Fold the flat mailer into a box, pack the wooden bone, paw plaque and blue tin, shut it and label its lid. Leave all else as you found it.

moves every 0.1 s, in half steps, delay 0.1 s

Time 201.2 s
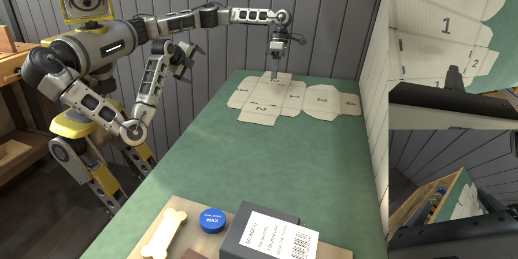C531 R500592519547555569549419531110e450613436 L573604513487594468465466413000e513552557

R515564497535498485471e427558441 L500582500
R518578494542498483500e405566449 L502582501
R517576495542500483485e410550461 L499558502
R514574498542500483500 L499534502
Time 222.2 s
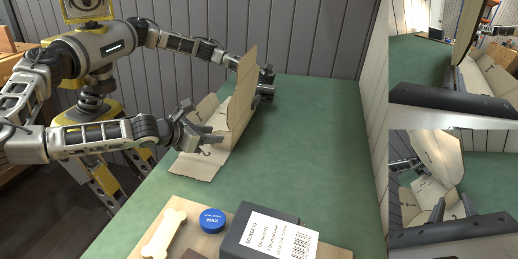C531 R513603414577540550551508415040e403572363 L544608463460509409408498540002e510586555

R487492507499518507500
R487490507499520507500
R488490506497522507500
R489490504498522506500e496522502
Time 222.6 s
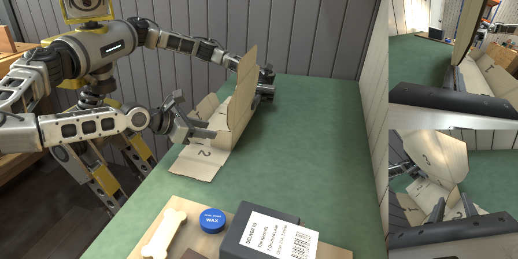C531 R510600416581544538538510408040e401568363 L544608463460509409408498540002e510586555

R484490513497528510497
R474488526495544516500e546508506
R467484535493558518500e583488508
R466488539493562518500e625470524
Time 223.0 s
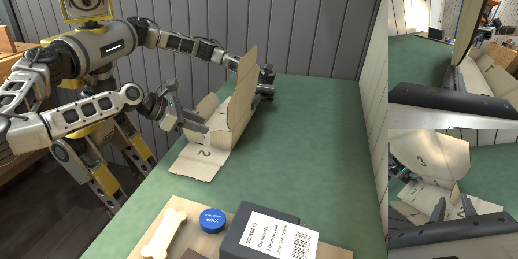C531 R506598420584552516514509401037e405571363 L544608463460509409408498540002e510586555

R470498540492562519500e653454543
R482528532492552517500e640474562
R498562522493540512500e603514560
R516580505497522507500e552534537
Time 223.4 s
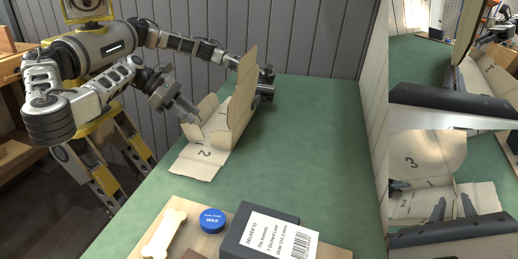C531 R500599428575562477469502405037e434565372 L544608463460509409408498540002e510587555

R526578493
R537550486
R544516484500500500493
R543496485
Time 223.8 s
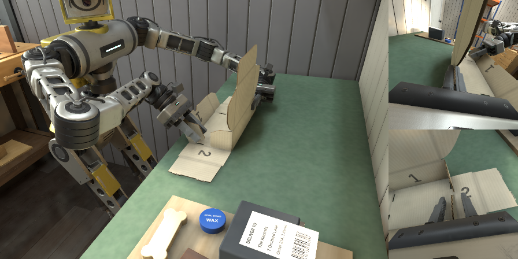C531 R505614427571564469460500408037e440572377 L544608463460509409408498540002e510586555

R537492486502500501494
R527498489
R513500493
R505502497
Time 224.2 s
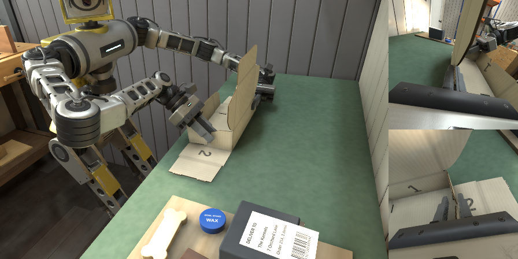C531 R513613424570565469460500408024e441571377 L544608463460509409408498540002e510586555

hold
R501502498498500499500
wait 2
R500502500
R503502500
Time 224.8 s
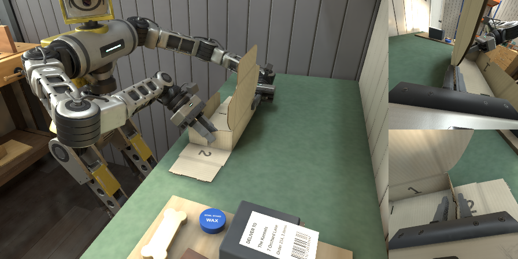C531 R514612424570564470460500408024e441571377 L544608463460509409408498540002e510586555

hold
R500502500500500500476
R500502500
hold
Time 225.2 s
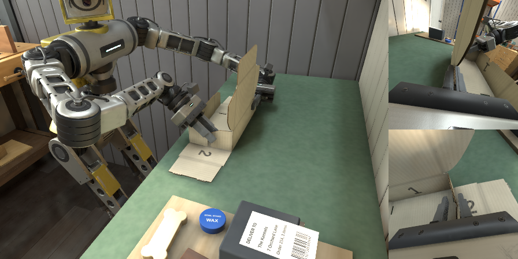C531 R514613424570565470460500408019e441571378 L544608463460509409408498540002e510586555

hold
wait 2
L498500499500500500528
hold
hold
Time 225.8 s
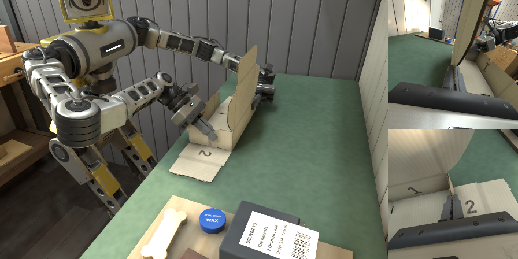C531 R514613424570565470460500408002e441571377 L544608463460509409408498540002e510586555

hold
L509500518500500500504
L526500554
L539500585501494498509
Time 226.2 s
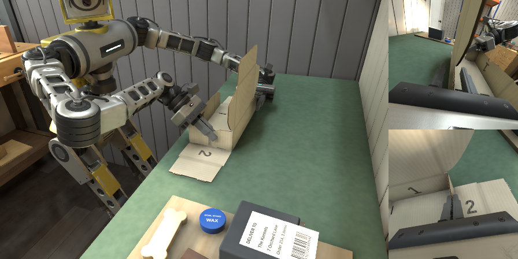C531 R514613424570565470460500408002e441571378 L544608464460509409408498540034e510586555

L545500600505484497500
L556506584511474496503
L578516537513468497500
L573520486513466497500
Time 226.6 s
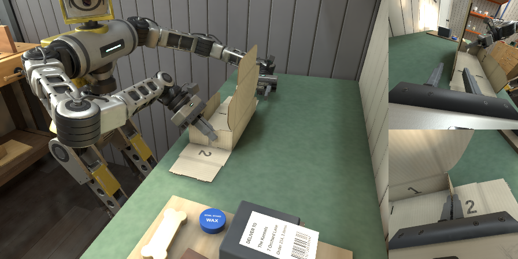C531 R514613424570565470460500408002e441571377 L555609484471514405404499529046e507584565

L531514443512468494500e500494510
L484506443508478496500e493490531
L448502481504496498500
L429500502503514500500
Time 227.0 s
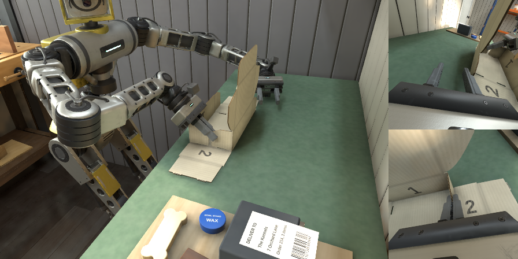C531 R514613424570565470460500408002e441571378 L562612476492522403400500508046e507583567

L425500491500528500500
L431502468499536502500
R501500498498502499500 L449502449500540500500
R501500498 L465500441500534500490
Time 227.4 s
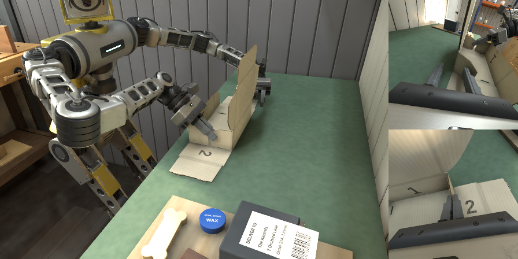C531 R514613424570565470461500408002e441571377 L547612474476522406403500525046e506582570

L474500443
L484500456500504500482
L496500473
L499500482500500500489
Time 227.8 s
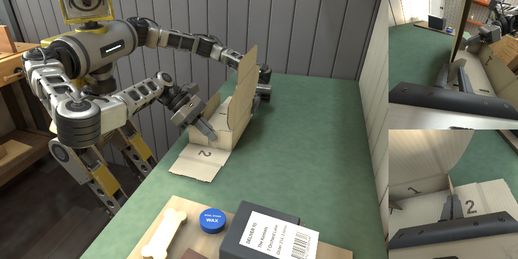C531 R514613424570564470460500408002e441571377 L542612463462523410408500539018e510584558

hold
hold
hold
L498500496500500500533
hold
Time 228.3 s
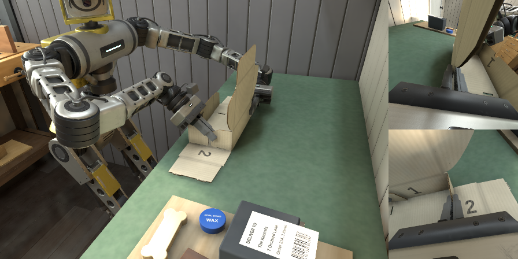C531 R514613424570564470461500408002e441571377 L542612461462523411408499539007e510584557

hold
hold
L509498518
L524498553501500498500
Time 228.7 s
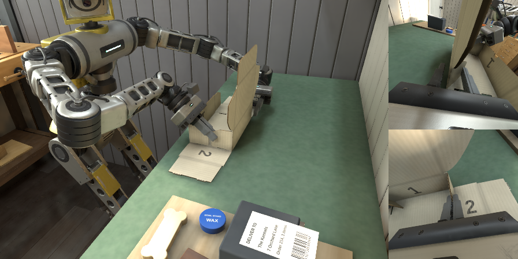C531 R514613424570564469460500408002e441571378 L541612460461523411408499540040e510584557

L535500584504500498506
L531500602508500496500e492476545
L514502607512500494506
L488504604515500494500
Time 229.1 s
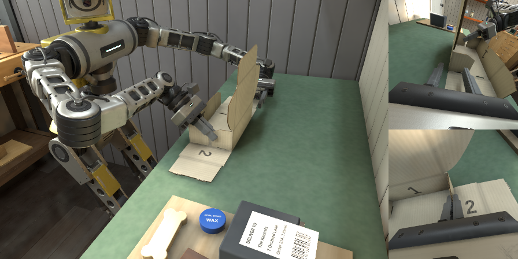C531 R514613424570565469460500408002e441571378 L547612477462526411408500539046e509581564

L457506589515500494506
L423510567515500494500
L400512551515502494500
L394512546515502494500
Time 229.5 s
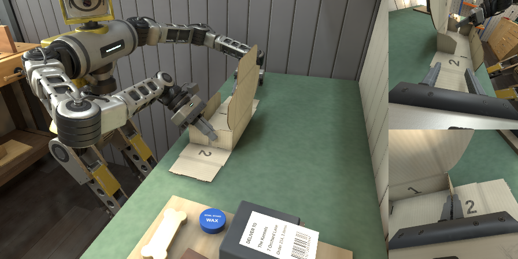C531 R514613424570564469460500408002e441571378 L538613496464538415408500539058e500575583

L395510538512500494500
L395510528511500496500
L408510500510502498500
L435506460
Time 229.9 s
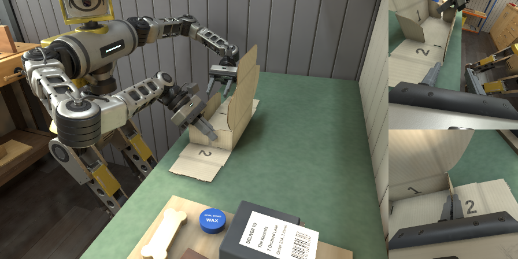C531 R514613424570564469460500408002e441571378 L515616505466548419408500539058e485568599

L476502440
L530500447e544516464
L556498453e552512455
L550498445e549516452
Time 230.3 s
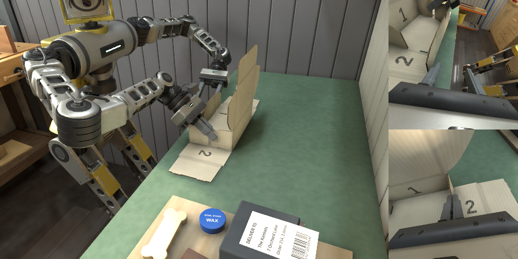C531 R514613424570565469460500408002e441571378 L509616495466550421408500539058e489570596

L526500436
L502500437
L486500440500500500478
L487500443
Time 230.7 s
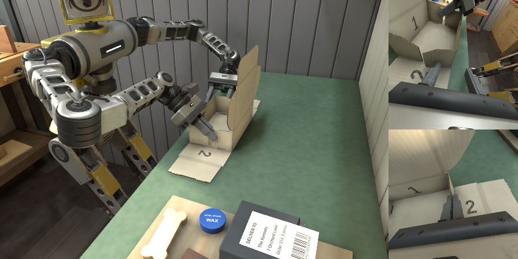C531 R514613424570565469459500409002e441571378 L516616482466550421408499539058e498573586

L488500454498500499460
L488500477
L489500494500500500489
L494500501
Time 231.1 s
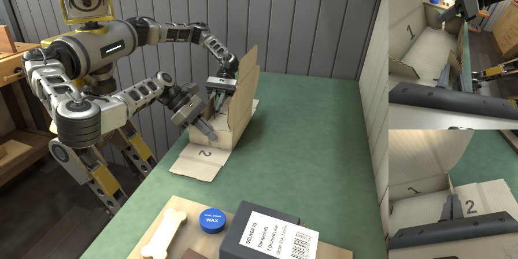C531 R514613424570565470460500408002e441571378 L513616473466550420408500539018e502574581

L497500500
hold
L498500499500502500533
hold
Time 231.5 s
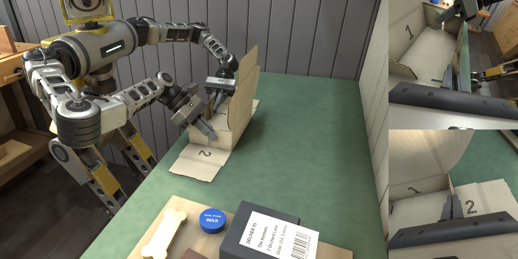C531 R514613424570565470460500408002e441571378 L513616473467550420408500539007e501574581

hold
hold
hold
hold
L517486537502498501500
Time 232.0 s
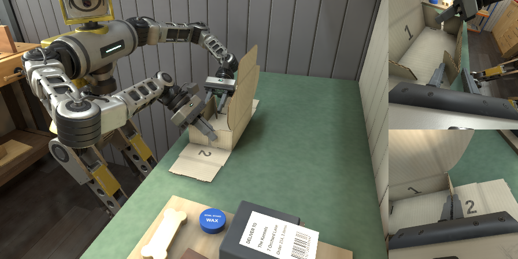C531 R514613424570565469460500408002e441571378 L512616473466550420408500539040e502574581

L533472570502492504500
L545468575505468519500
L551472567508444538488
L560474559510432544500
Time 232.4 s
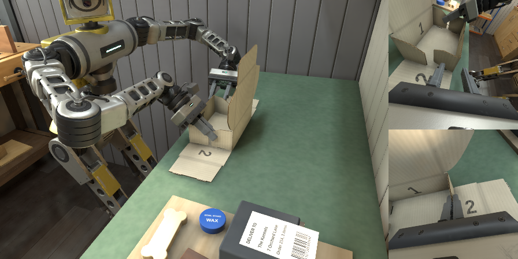C531 R514613424570564469460500408002e441571378 L519612485472550418404493529040e496571589

L567480551510430544489
L569484548512432543500
L569488548512432543491
L571494549510432544500
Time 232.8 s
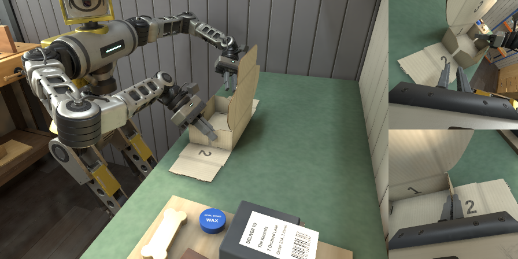C531 R514613424570565469460500408002e441571378 L533607497500552414411461476017e487566598

L572502551512432546494
R500500497505500497500 L572516548512434543500
R498500496511500493500 L563530540510440536500
R498500496513500493500 L538550523505464522500e515498491
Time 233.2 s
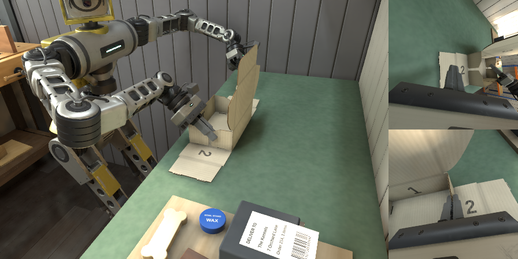C531 R514613424570565470460502408002e441571377 L549607508523563425451441436000e485564599

R500500497512500494500 L513562500500488510500
R500500497507500495500 L489544468489498507500
R500500500503500497500 L476516447480500509500
L481492459483500505500
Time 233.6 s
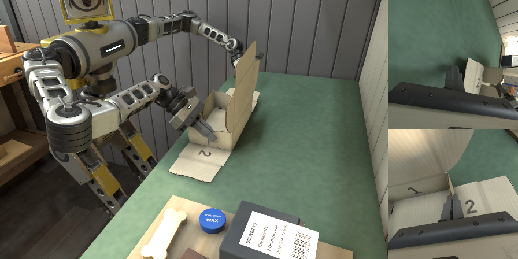C531 R514613423573564475460510409002e437572375 L552618508526565429470435430000e488565596

L492478481493500502515
R503500503494500501500 L493458484
R503500505490498502500 L489444476500502500531
R505500507489498504500e520488511 L485442467
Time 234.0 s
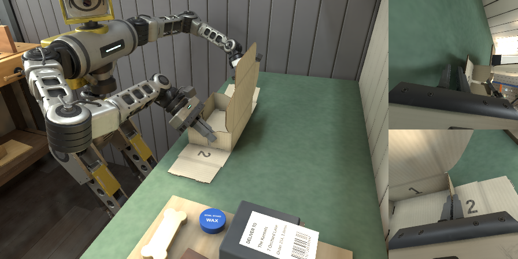C531 R514613423572564474459508409002e438572375 L550613502525560424472429435015e489565596

R504500508489498504500 L481448459500500500520
R502500507492500501500 L476460447503500500500
L472468436504500498500
L470480429507500498500
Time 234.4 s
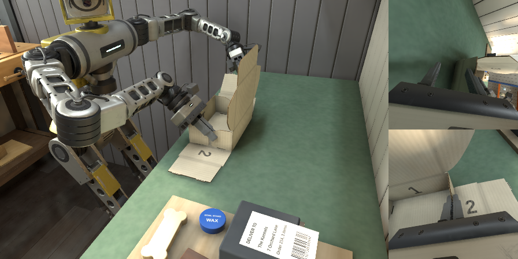C531 R514613424570564469459500409002e441570378 L546602493525560424471430435060e492562594

L468490428510500498500e542484454
L471502433507500498500e538486453
L476512444504500498503
L480520458504500498500
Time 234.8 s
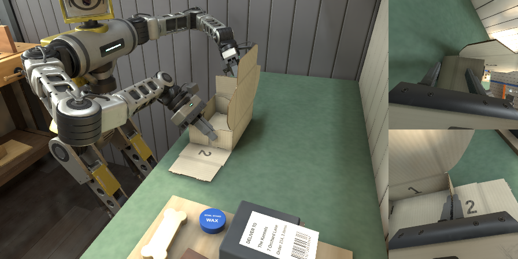C531 R514612424570564469459500409002e442570378 L539599478526564428470434431060e500559585

L483522463504500498497
L485522467499500502500
R502500501500498500500 L487524474495502503494
L493524484512502494500
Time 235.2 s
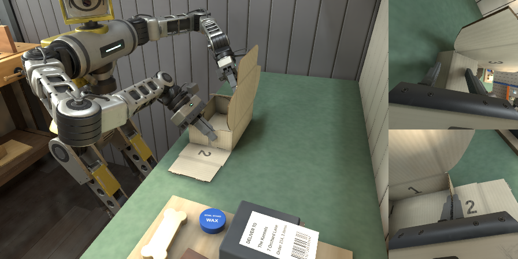C531 R514613424570564469459500409002e442570378 L536604469527565429470436430059e505561578

L496526492535500485493
L497528495541500484500e527482447
L497530497541502484490e525476443
L500532503549502480500
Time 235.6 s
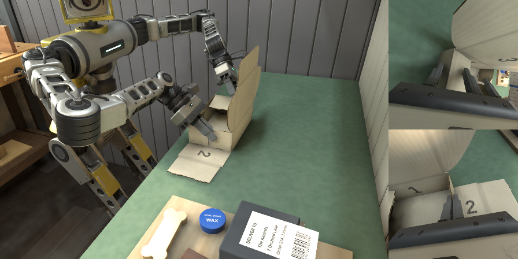C531 R514613424569565469460500409002e441570378 L535608468534575442465453419047e509559571

L501534506556500478497
L504532508552500480500
L505526509541500484490
L507514513529500490492
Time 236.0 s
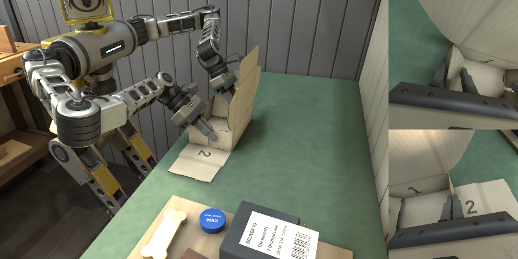C531 R514613424570565470460500408002e441570378 L535613468547584473460493409035e514554554

L506508515518500494492
L509504520510498498492
L511502522504498501490
L509504518504498501490
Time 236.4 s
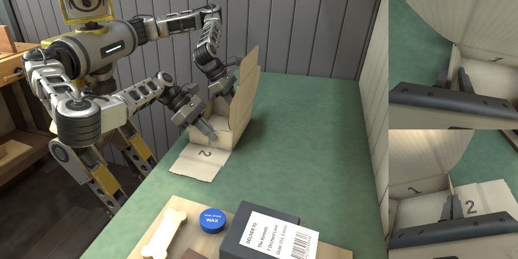C531 R514613424570565470460500408002e442570378 L536614470551584482459506409023e515552550

L507504511502498501500
L505508507500496503494e500498500
L503508503497496503500
L502510501499498502500
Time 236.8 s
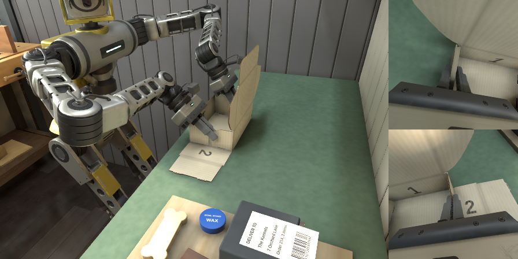C531 R514613424570565469460500408002e442570378 L537614471549585479459501409014e514553553

L500510500502500501493
L500512500502498501494
L498510499502498501495
hold
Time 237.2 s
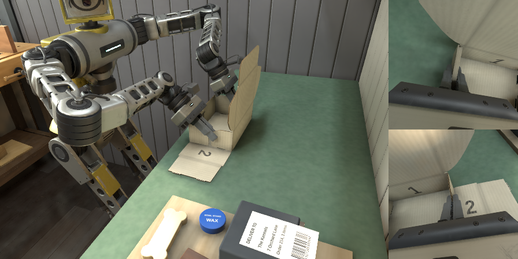C531 R514613424570565469460500408002e442570378 L537614471549584478460500408009e514553554

hold
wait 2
L499524502502500501507
L499536502
L499548502
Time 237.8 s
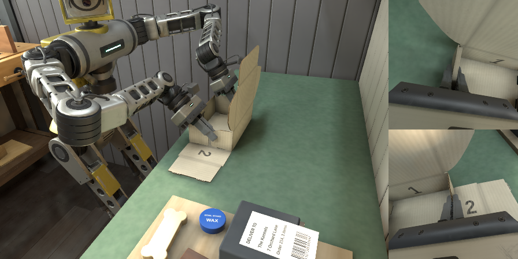C531 R514613424570565469460500408002e442570378 L537614471549584478460500408009e514553553

L499554502502498504507
L499544502
hold
L502534501
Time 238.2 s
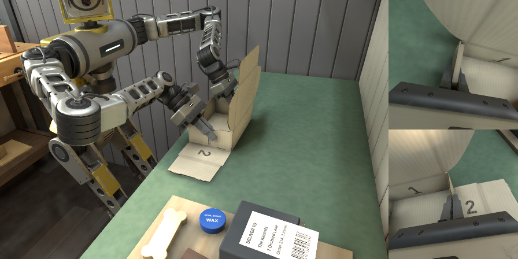C531 R514613424570565469460500409002e442570378 L536618471547586479459500409010e515555553

L502534501498498496510
hold
L503532503502498494509
L508532509514498486500
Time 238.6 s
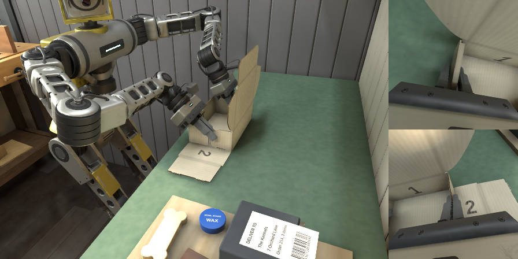C531 R514613424570564469460500408002e441570378 L536618471546586479459499409019e515555553

L511532512525498479500
L510532510519498482500
L507528503504498488500
L504506495484496495500e497504516
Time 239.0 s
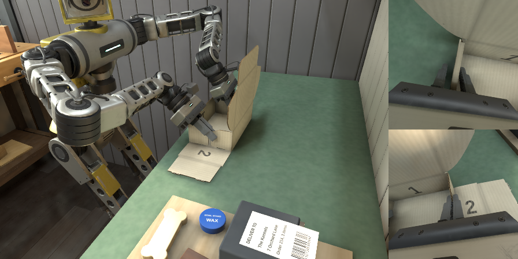C531 R514613424570565469460500408002e442570378 L537618473549587490459514410028e515553548

L502484488472496500500
L502482491478498498500
L503488497
hold
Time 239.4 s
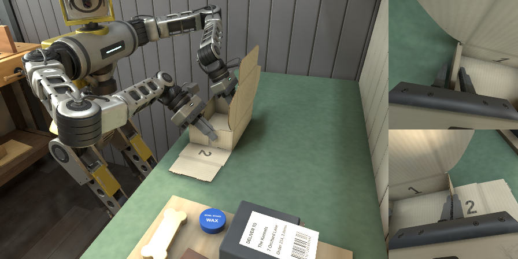C531 R514612424570564469460500408002e441570378 L536616471547586480460501409028e515553553

L502500501498498499500
R500502500
R500502500500500500530 L500500500498500499471
hold
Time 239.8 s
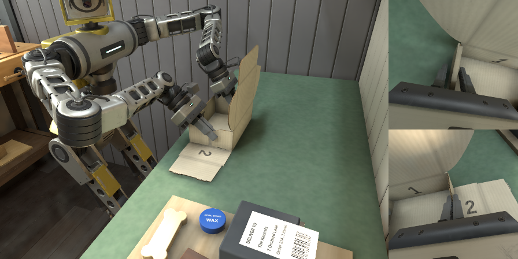C531 R514612424570564469460500408002e442570378 L537616471548585479460500408028e514553553

hold
hold
R496494502
R476462511501500498500
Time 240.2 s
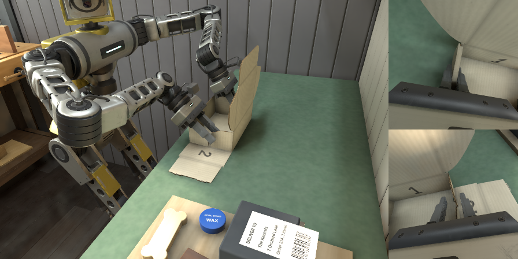C531 R514613424570564469460500408032e442570378 L537616471549585479460500408009e514554553

R457430512506500499497 L503500500
R452428480522498502500e437466457 L511500496
R462444439540494501500e374470430 L519500492
R476472406547492502489 L523502488
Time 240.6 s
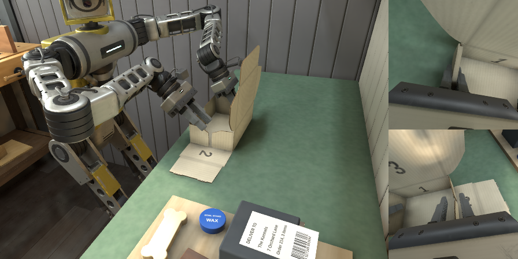C531 R507601424570566475461506408029e435565373 L538616471549585479460500408009e515553553

R489498389549492503479 L523500488
R503520384548494500500 L524500489500500500500
R509536387547494499493e408506493 L523500490
R513548392544492500500 L517500495495500503500
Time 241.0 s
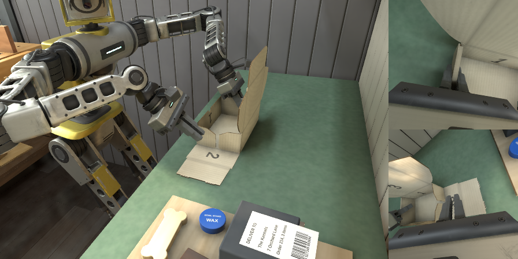C531 R504599401570572504465539415007e403565363 L543616469549585479460500408009e515554551

R514558403540494499500 L507502501489500504500
R511570442524498499500 L500500503485500506500
R510572488510498498500 L500500503487500507500
R516550531512498494500
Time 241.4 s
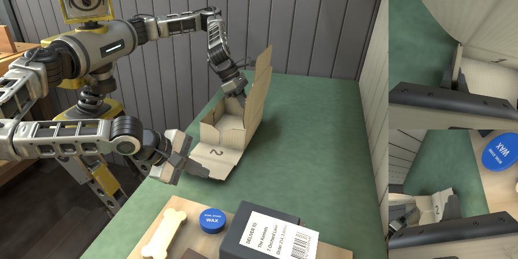C531 R507612381570567526468561428000e396569363 L545616468546585473460493409009e515555554

R523518554520500491500
R517492542515500494500
R508476522505500497515
R508458519501500498500 L497500497504500498500
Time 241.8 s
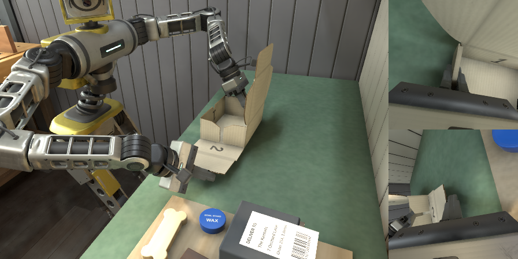C531 R510617388573560533471570435000e399573363 L545616469545584471460490409009e514556555

R508444525500500500538 L495500493508500496500
R514444534 L496500492511500496500
R519450543499498502520 L498500493511500496500
R524458556 L498500496
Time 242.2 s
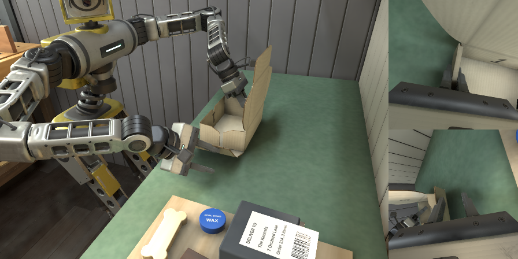C531 R512607392573559533472571436040e401570363 L545616468548585477460497408009e515554552

R527468563496500502500e546484504
R529480569492500504500e556482507
R532490572489500504500
R530502565492500504500
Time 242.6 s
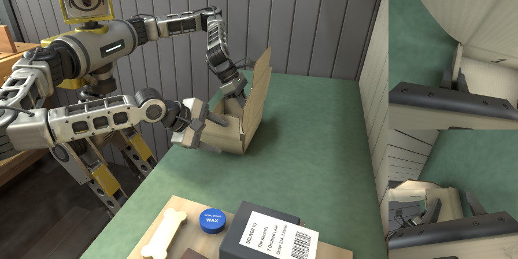C531 R518599406572562532471568433060e411567364 L545616468549585479460500408009e515554550

R524512556
R519520543496500502500
R515524535
R513524531503498500500
